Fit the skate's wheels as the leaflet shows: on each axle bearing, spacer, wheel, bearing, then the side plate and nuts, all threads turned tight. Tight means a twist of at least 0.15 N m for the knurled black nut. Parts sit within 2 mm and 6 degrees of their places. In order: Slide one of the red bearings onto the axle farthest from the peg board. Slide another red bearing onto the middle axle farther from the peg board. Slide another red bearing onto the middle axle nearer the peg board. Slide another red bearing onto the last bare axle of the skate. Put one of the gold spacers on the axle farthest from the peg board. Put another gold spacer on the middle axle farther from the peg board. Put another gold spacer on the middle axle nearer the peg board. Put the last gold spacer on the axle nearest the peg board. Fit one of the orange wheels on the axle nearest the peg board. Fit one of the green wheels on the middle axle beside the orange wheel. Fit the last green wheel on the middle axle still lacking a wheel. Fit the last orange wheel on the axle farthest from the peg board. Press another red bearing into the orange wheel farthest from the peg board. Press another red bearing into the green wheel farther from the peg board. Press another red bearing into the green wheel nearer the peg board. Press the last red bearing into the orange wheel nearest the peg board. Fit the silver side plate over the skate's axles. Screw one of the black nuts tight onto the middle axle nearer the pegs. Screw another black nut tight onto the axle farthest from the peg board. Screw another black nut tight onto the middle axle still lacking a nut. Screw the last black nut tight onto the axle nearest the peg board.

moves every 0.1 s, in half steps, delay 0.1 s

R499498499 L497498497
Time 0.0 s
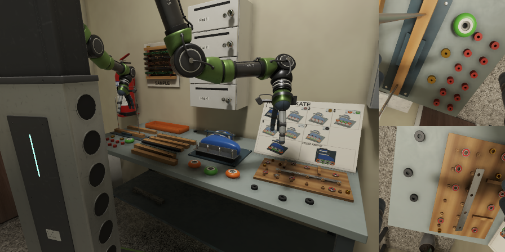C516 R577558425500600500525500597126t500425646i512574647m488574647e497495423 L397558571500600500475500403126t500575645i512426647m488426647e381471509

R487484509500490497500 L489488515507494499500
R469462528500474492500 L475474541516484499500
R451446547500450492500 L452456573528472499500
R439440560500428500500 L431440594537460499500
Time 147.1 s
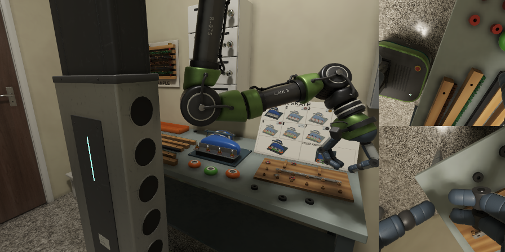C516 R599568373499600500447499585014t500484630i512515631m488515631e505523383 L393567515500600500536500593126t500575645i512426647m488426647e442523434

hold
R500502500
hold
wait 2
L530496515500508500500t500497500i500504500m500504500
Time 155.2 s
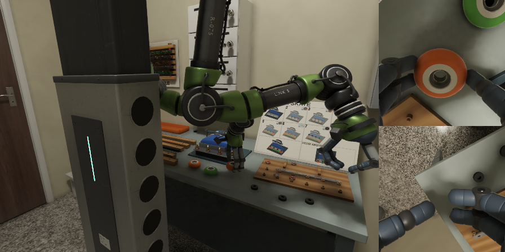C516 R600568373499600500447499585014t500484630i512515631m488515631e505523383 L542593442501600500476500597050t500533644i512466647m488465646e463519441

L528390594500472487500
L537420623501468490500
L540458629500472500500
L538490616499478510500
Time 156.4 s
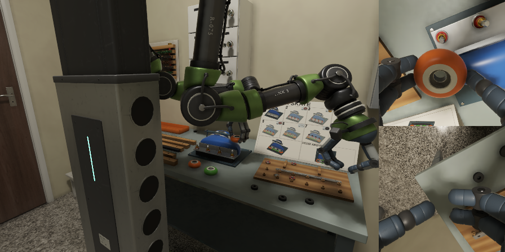C516 R600568373499600500447499585014t500484630i512515631m488515631e505523383 L551577472500600500453501588050t500533644i512466647m488465646e473515450

L466532482497500500500
L464534480
L473534485
L484532491
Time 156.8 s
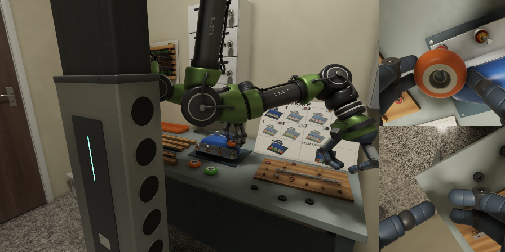C516 R600568373499600500447499585014t500484630i512515631m488515631e505523383 L547582469500600498453501588050t500533644i512466647m488465646e469517449

L494530498
L497528500
L497526500
L497524500
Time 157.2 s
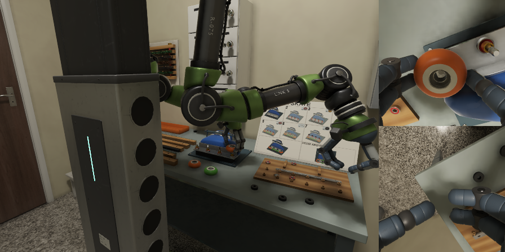C516 R600568373499600500447499585014t500484630i512515631m488515631e505523383 L546588468500600498453501588050t500533644i512466647m488465646e469517449

L497524500
L497524500
L497526500
L498524499
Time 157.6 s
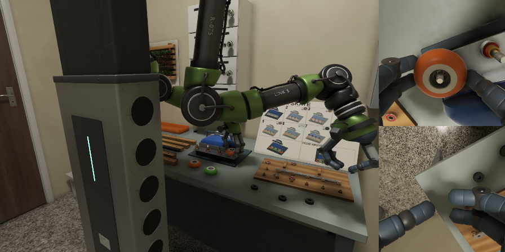C516 R600568373499600500447499585014t500484630i512515631m488515631e505523383 L546592469500600498453501588050t500533644i512466647m488465646e469517449

L498516499
hold
hold
hold
Lt500484496i500514497m500514497
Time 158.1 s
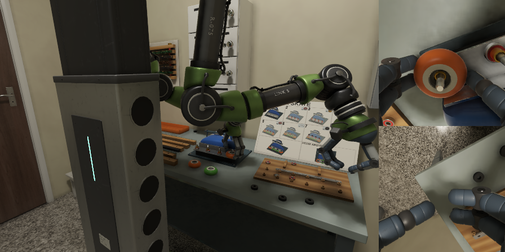C516 R600568373499600500447499585014t500484630i512515631m488515631e505523383 L546595468500600498453502588053t500535644i512465647m488465646e470516449

Lt500501500i500501500m500501500
Lt500501500i500499500m500499500
Lt500502500i500497500m500497500
Lt500503500i500496500m500496500
Lt500505500i500494500m500494500
Lt500506501m500496500
Lt500504501i500497500m500498500
hold
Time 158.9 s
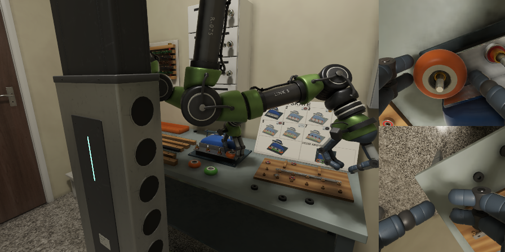C516 R600568373499600500447499585014t500484630i512515631m488515631e505523383 L546595468500600498453502588063t500540645i512460647m488459647e470516449

hold
L497480500
L497446500
L491428495500490484500
L478434486504470459500
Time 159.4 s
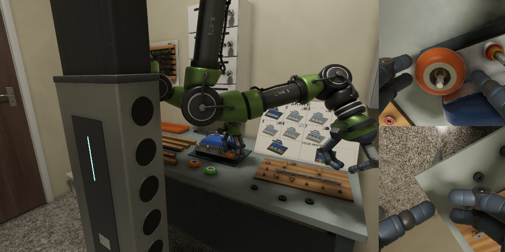C516 R600568373499600500447499585014t500484630i512515631m488515631e505523383 L546592468500600498453502588066t500542645i512459647m488459646e469517449

L464454477501448440500
L457470474495428435500
L455482472481416445500
L458490472471410457500
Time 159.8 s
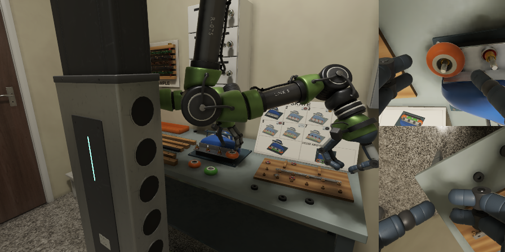C516 R600568373499600500447499585014t500484630i512515631m488515631e505523383 L541582465532595503432521570066t500542645i512459647m488459646e447523447

L458496472462408468500
L458498472457406477500
L456500471452406485500
L458502469450408491500
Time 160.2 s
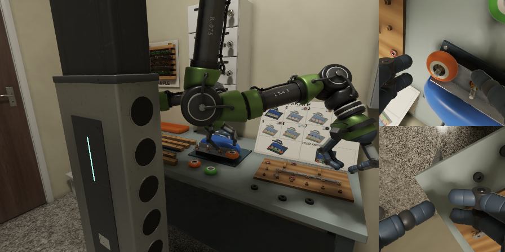C516 R600568373499600500447499585014t500484630i512515631m488515631e505523383 L535581460547588506413546519066t500542645i512459647m488459646e437525447

L458506469449408496500
L459508471448408500500
L461510472448408506500
L462514473450408515500
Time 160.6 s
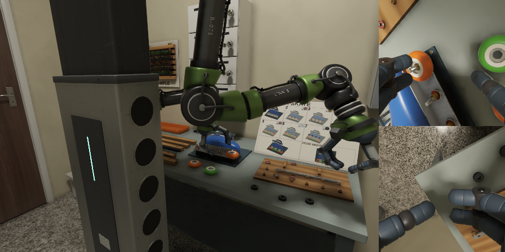C516 R600568373499600500447499585014t500484630i512515631m488515631e505523383 L529582456547588505418546465066t500542645i512459647m488459646e432525447

L465518473455408525500
L470522474460410534500
L473528477471418546500
L480532480481430560500
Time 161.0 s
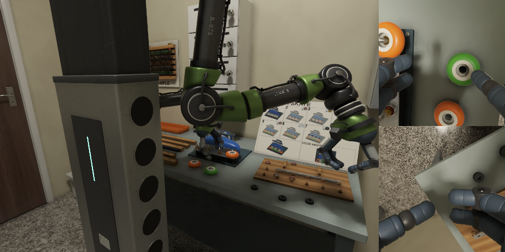C516 R600568373499600500447499585014t500484630i512515631m488515631e505523383 L522586451530595503452518414066t500542645i512459647m488459646e430525446

L486530486489452559500
L492518491493474539500
hold
L496500499499498504500
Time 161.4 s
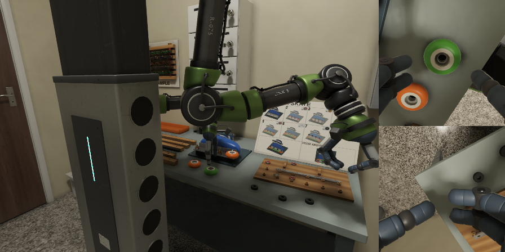C516 R600568373499600500447499585014t500484630i512515631m488515631e505523383 L519590448501600500474500403066t500542645i512459647m488459646e439524448

L497498500
hold
L499508502501494498500
L500524500501482498500
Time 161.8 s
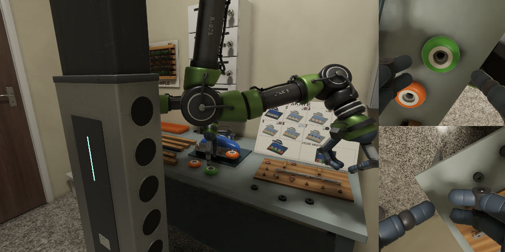C516 R600568373499600500447499585014t500484630i512515631m488515631e505523383 L519590448500600500475500403066t500542645i512459647m488459646e440524448

L500540500500472500500
L500546500500468500500
L499546502500472500500
L497546500500482497500
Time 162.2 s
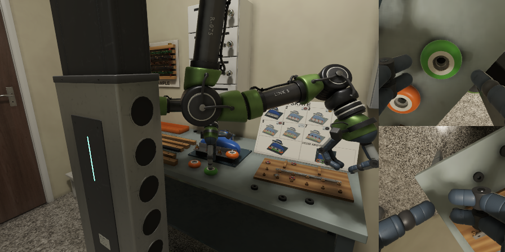C516 R600568373499600500447499585014t500484630i512515631m488515631e505523383 L520597449499600500490500401066t500542645i512459647m488459646e439525448

L497540500500490497500
L498532499
L498520499
hold
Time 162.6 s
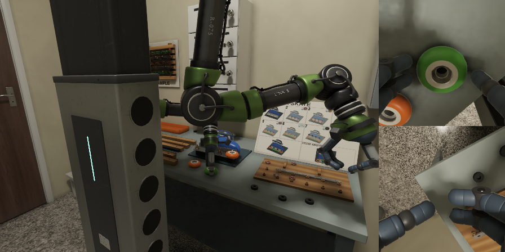C516 R600568373499600500447499585014t500484630i512515631m488515631e505523383 L519603449500600500496500400066t500542645i512459647m488459646e439524448

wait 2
Lt500496500i500504500m500504500
Lt500495500i500505500m500505500
Lt500495500i500505500m500505500
Lt500495500i500505500m500505500
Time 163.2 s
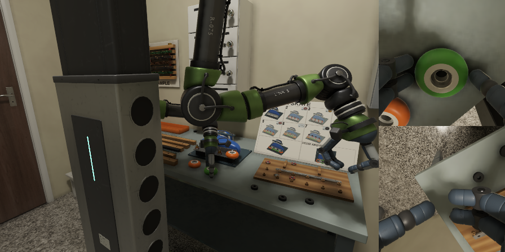C516 R600568373499600500447499585014t500484630i512515631m488515631e505523383 L519604449501600500496500400061t500539645i512461647m488461647e439524448

Lt500495500i500505500m500505500
Lt500499500i500505500m500505500
Lt500499500i500501500m500501500
Lt500487497i500509498m500509498
Lt500474493i500518496m500517496
Lt500466488i500525493m500525493
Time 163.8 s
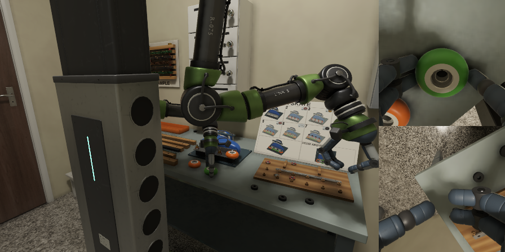C516 R600568373499600500447499585014t500484630i512515631m488515631e505523383 L519604449501600500496500400052t500535645i512466647m488466646e439525448

L498496499i500525493
L498480499i500527493m500526493
L497458500500496500500
L500430503500480500500
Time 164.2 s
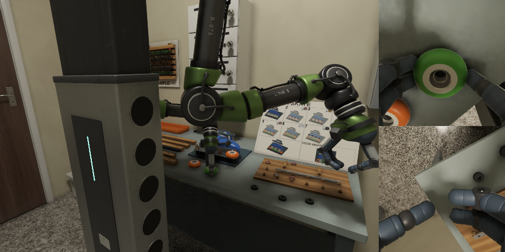C516 R600568373499600500447499585014t500484630i512515631m488515631e505523383 L520603449501600500496500400050t500533644i512466646m488466646e438525448

L500410506500458500500
L505408512500432500500
L509416518500414500500
L515428529500404500500
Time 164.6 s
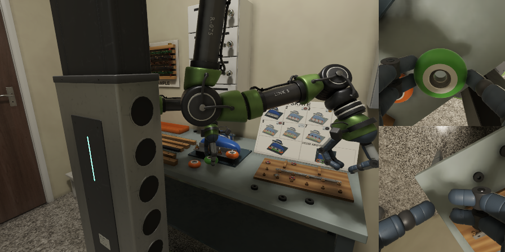C516 R600568373499600500447499585014t500484630i512515631m488515631e505523383 L520589450500600500522500403050t500533644i512466646m488466646e432525447

L520438535500400500500
L526448546498398499500
L530458551498398499500
L535468558500398497500
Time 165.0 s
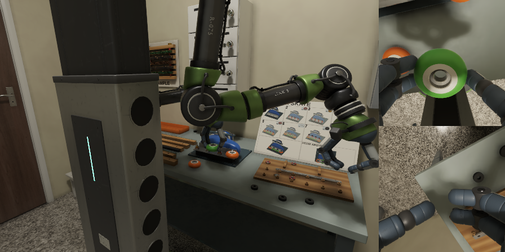C516 R600568373499600500447499585014t500484630i512515631m488515631e505523383 L524578456500600500573500431050t500533644i512466646m488466646e428525446

L538478561501400498500
L539494562501412498500
L536508559501428498500
L523512541501454498500
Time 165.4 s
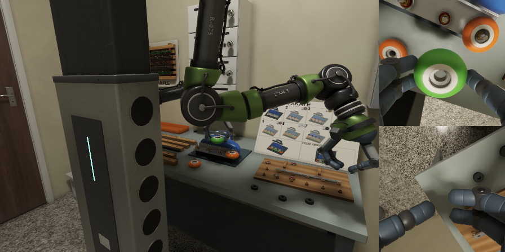C516 R600568373499600500447499585014t500484630i512515631m488515631e505523383 L531575467500600500598500481050t500533644i512466646m488466646e431525447

L512506520
hold
hold
hold
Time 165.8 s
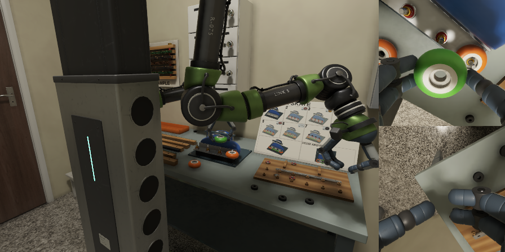C516 R600568373499600500447499585014t500484630i512515631m488515631e505523383 L533577471501600500600499496050t500533644i512466646m488466646e432525447

hold
L497512513500500503500
L498524524502500504500
L498534533500498506500
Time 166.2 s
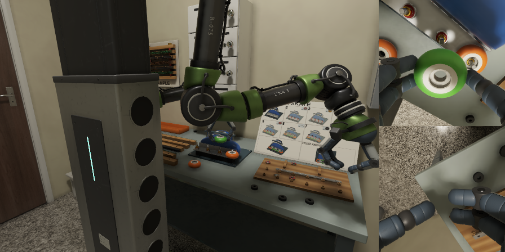C516 R600568373499600500447499585014t500484630i512515631m488515631e505523383 L533578472500600500600500496050t500533644i512466646m488466646e433525447

L498536533502500504500
L499534523
L497534513502500501500
L497530503
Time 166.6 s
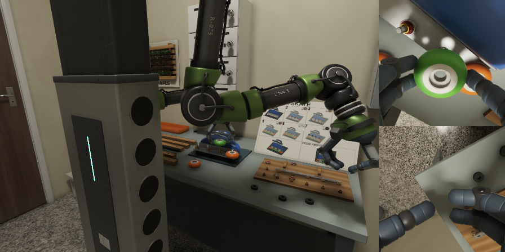C516 R600568373499600500447499585014t500484630i512515631m488515631e505523383 L533583477497600501600503496050t500533644i512466646m488466646e435525448

L497528500
L498524499
L498524499
L498524499
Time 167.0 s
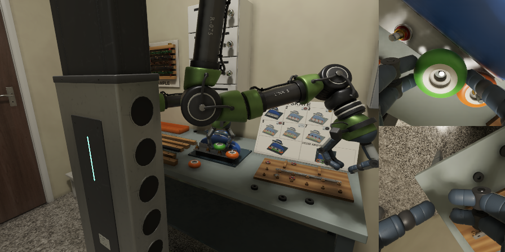C516 R600568373499600500447499585014t500484630i512515631m488515631e505523383 L533589477497600501600503496050t500533644i512466646m488466646e436525448

L498524499
L498526499
L498522499
L497516500
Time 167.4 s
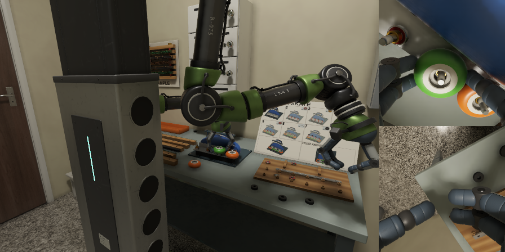C516 R600568373499600500447499585014t500484630i512515631m488515631e505523383 L533593477497600501600503496050t500533644i512466646m488466646e436525449

hold
hold
L496502499
hold
Lt500476493i500521495m500520495
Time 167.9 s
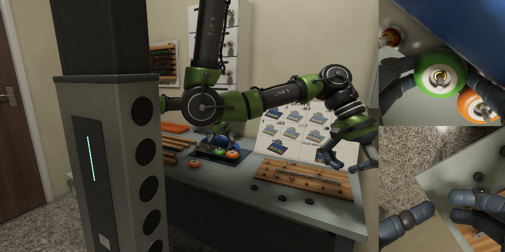C516 R600568373499600500447499585014t500484630i512515631m488515631e505523383 L533595477497600501600503496050t500533644i512466646m488466646e437525449

Lt500492499i500507499m500507499
Lt500501500i500499500m500499500
Lt500502500i500498500m500498500
Lt500503500i500497500m500497500
Lt500503500i500496500m500496500
Lt500506500i500495500m500495500
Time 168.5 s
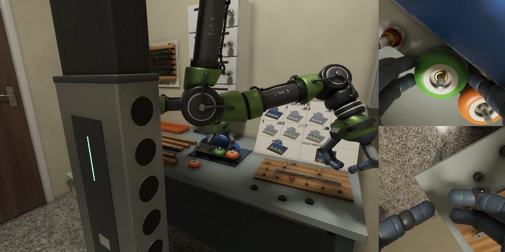C516 R600568373499600500447499585014t500484630i512515631m488515631e505523383 L533595477497600501600503496056t500536644i512463646m488464646e437525449

Lt500507501
Lt500507501i500498500
Lt500507501
L502494501t500507501
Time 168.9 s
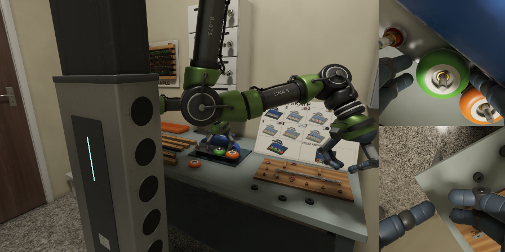C516 R600568373499600500447499585014t500484630i512515631m488515631e505523383 L533595477498600501600502496063t500540645i512459646m488460646e436525448

L503468500t500507501
L496438505500502500500
L460426526500512500500
L412434551500526500500
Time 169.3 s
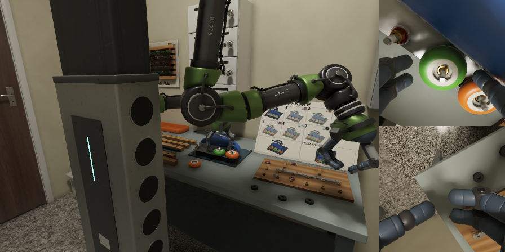C516 R600568373499600500447499585014t500484630i512515631m488515631e505523383 L532589478498600501600502495068t500545646i512459646m488460646e436525448

L372458570499552502500t500498499
L360474578500576500500t500496499
L362484577507594495500
L367490573513598488500
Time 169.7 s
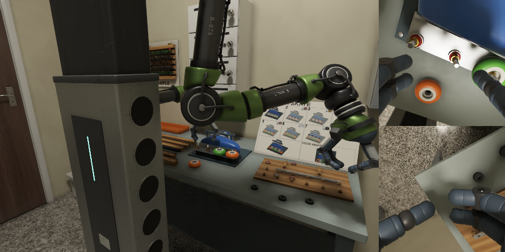C516 R600568373499600500447499585014t500484630i512515631m488515631e505523383 L512582489498600502594503465067t500544645i512459646m488460646e428525444

L375494567527596484500
L379496562538590480500
L383498558550588485500
L383500558555584494500
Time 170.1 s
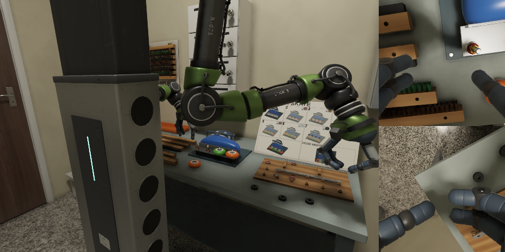C516 R600568373499600500447499585014t500484630i512515631m488515631e505523383 L489581503516597519556506418066t500543645i512459646m488460646e424524435

L383500561556584511500
L383502563555582525500
L381502567547582540500
L379504568538580551500
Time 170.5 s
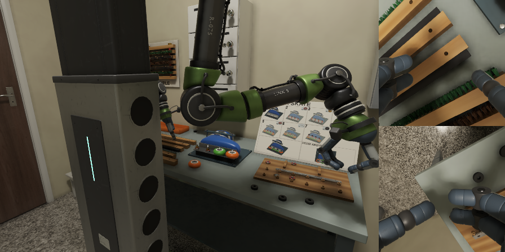C516 R600568373499600500447499585014t500484630i512515631m488515631e505523383 L472581512523590537517534407066t500543645i512459646m488460646e424523429

L378504570528580560500
L378504570521580565500
L377504571514580567500
L378506572505580565500
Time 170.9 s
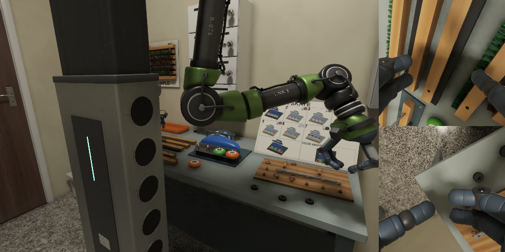C516 R600568373499600500447499585014t500484630i512515631m488515631e505523383 L449582526512589544455544423066t500543645i512459646m488460646e427524432

L380506574492582562500
L380508574479582556500
L383508573466582547500
L383512573453580536500
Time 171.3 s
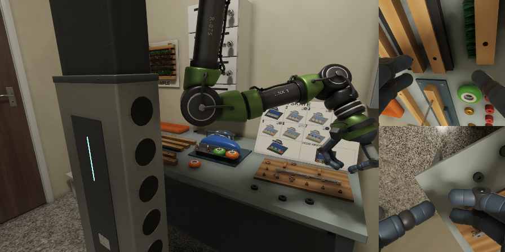C516 R600568373499600500447499585014t500484630i512515631m488515631e505523383 L429583538502595532414518453066t500543645i512459646m488460646e431525443

L380516574448578524500
L376520575449572514500
L386526569464554506500
L404528558479536503500
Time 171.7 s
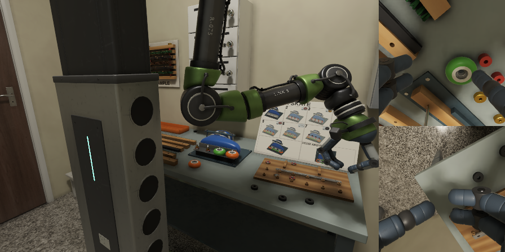C516 R600568373499600500447499585014t500484630i512515631m488515631e505523383 L409587549500600503400501491066t500543645i512459646m488460646e431523463

L438522536493518502500
hold
hold
hold
